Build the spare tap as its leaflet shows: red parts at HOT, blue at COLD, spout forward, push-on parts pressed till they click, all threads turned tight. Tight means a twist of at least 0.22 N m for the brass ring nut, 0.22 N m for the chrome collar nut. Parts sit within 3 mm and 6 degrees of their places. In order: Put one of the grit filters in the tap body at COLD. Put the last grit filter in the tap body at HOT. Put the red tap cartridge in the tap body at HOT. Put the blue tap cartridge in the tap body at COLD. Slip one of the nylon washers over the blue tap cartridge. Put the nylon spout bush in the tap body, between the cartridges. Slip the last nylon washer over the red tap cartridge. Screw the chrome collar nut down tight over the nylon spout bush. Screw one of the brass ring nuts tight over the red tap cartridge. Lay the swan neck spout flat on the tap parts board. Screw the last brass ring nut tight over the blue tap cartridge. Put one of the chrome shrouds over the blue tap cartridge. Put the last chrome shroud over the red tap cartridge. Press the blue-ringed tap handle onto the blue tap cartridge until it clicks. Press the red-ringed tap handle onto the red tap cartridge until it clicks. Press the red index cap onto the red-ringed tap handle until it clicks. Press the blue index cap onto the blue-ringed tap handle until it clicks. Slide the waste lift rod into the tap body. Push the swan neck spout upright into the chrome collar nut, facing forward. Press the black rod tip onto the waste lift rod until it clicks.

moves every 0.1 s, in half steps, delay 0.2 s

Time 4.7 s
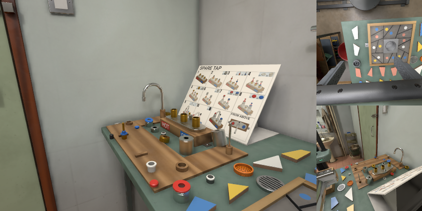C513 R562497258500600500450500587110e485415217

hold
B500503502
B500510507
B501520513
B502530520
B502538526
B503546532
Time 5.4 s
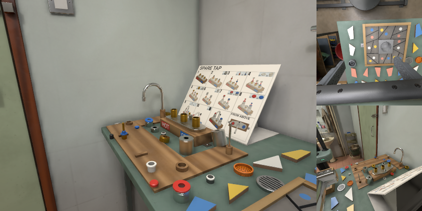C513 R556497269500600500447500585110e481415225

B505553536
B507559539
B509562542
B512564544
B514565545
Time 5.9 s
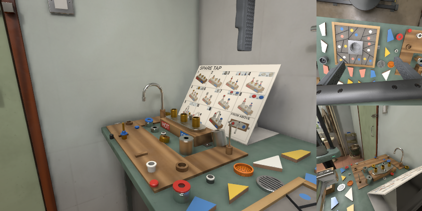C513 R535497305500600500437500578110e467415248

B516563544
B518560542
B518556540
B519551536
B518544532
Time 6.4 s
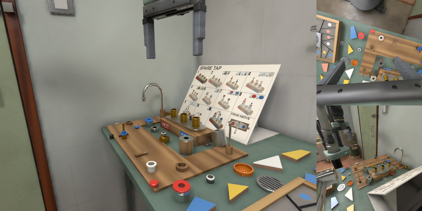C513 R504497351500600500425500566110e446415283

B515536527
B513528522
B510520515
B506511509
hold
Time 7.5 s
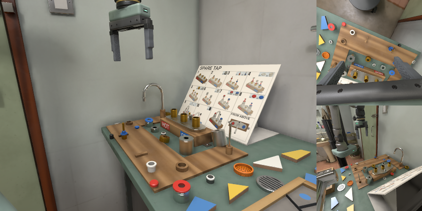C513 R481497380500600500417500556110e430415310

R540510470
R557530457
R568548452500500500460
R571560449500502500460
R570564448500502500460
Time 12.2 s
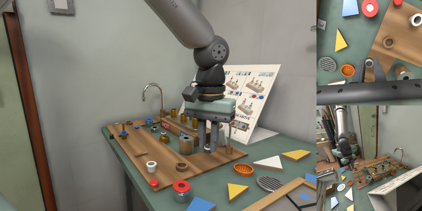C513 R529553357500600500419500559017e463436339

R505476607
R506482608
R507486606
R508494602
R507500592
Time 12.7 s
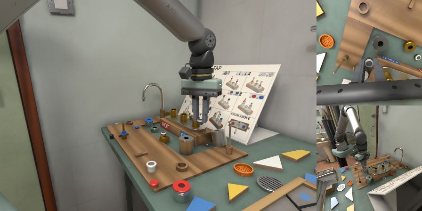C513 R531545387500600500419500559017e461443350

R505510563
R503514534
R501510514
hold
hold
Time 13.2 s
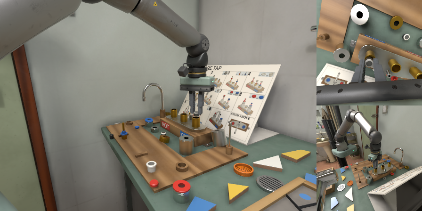C513 R533547408500600500419500559017e464455359

hold
hold
hold
R501500498
hold
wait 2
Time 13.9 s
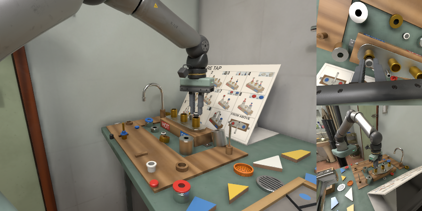C513 R533547408500600500419500559017e464455359

R500504500
R500508500
R500510500
R500510500
R500510500
R500512500
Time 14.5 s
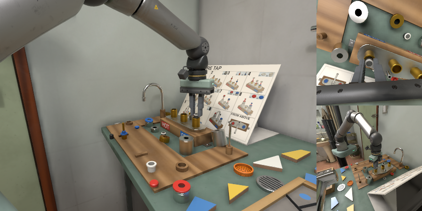C513 R533548408500600500419499559017e465455359

hold
hold
hold
R500500500500500500511
hold
hold
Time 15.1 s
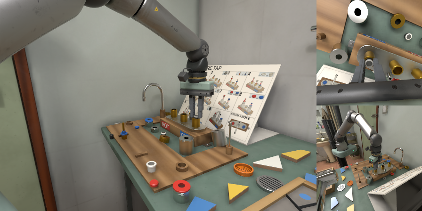C513 R533550408500600500419499559017e465456359

hold
hold
hold
R494480503
R479462508
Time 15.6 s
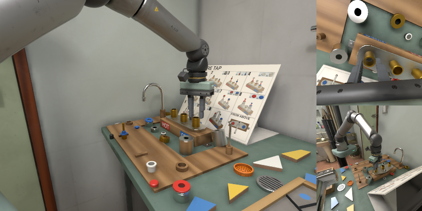C513 R533550408500600500419499559028e465456359

R445476519e456476504
R414506528
R404530534498500499500
R410544531498500499505
R424558527
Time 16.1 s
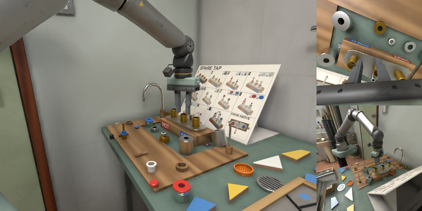C513 R516548414500600500419500559028e453450361

R440564520
R465554512
R485536505
R497518501
hold
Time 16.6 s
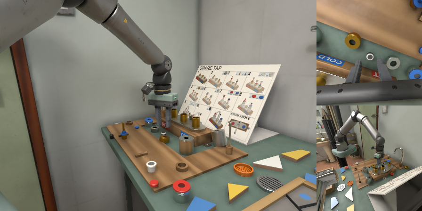C513 R502562418500600500419500559033e448453365

hold
R500514500
R500530500
R500532500
R500524500
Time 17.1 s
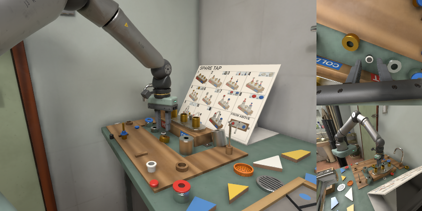C513 R502565418500600500419500559033e448455366

R500514500
hold
R500500500
R500500500500500500481
hold
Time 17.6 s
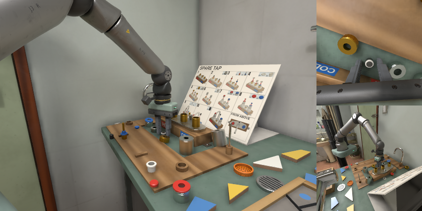C513 R502570418500600500419500559033e449458368

hold
hold
R500498500
R500486500500500500496
R500476500
R500474500
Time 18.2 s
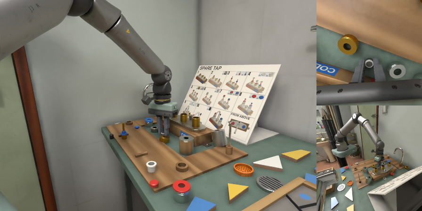C513 R502569418500600500419500559018e449458368

R500480500
R500490500
R500496500
hold
hold
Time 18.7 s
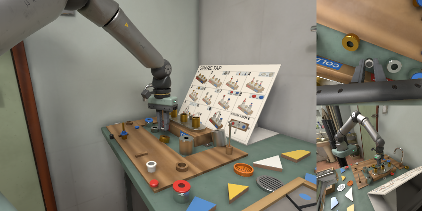C513 R502564418500600500419500559018e448455366

R502482504e491496499
R506460510
R514442527
R526436543
R534442557
R538452566
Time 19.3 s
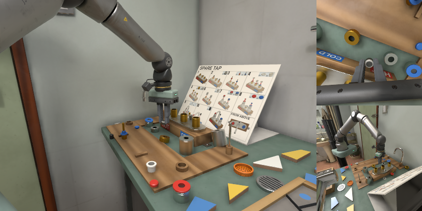C513 R504556421500600500419500559018e448454366

R540472567
R535488562
R522504541
R509514519
R503510506
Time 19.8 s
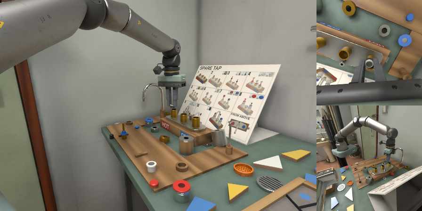C513 R514545439500600499419501559018e458470371

hold
hold
hold
R500506500
R500508500
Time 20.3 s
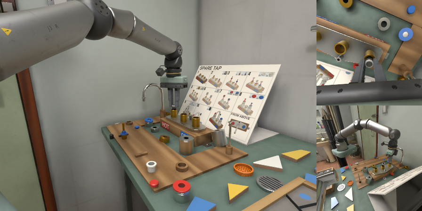C513 R515547441500600500419500559018e459471372

R500510500
R500510500
R500510500
R500508500
hold
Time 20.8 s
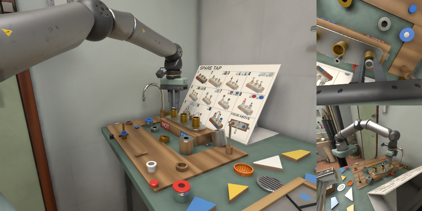C513 R515550441500600500419500559018e459472372

R500502500
hold
hold
R500502500500500500511
hold
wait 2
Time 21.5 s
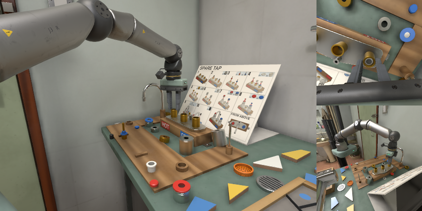C513 R515550441500600500419500559029e459472372

hold
hold
R515482502502506497500
R534466506506516494500
R565478512513532489500
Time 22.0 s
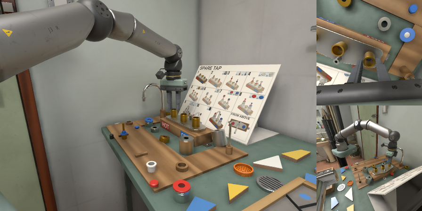C513 R515550441500600500420500559029e459472372

R587506518517544482493
R571522514514536485500
R537522508508520491500
R514514504
hold
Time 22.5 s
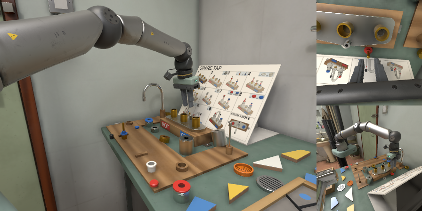C513 R532549444513599509440500580022e465477371

R500500500
hold
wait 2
R500516500
R500534500
R500544500
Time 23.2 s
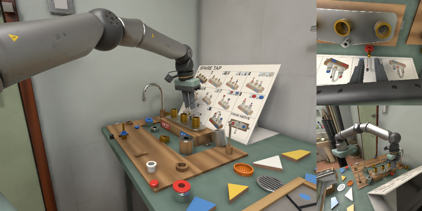C513 R533550444514598510442501581022e465479372

R500542500
R500532500
R502520501
R500510500
R500504500
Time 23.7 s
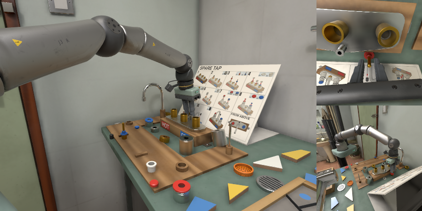C513 R533560444514598510441501581022e465482373

R500500500
R500500500502500501478
hold
hold
hold
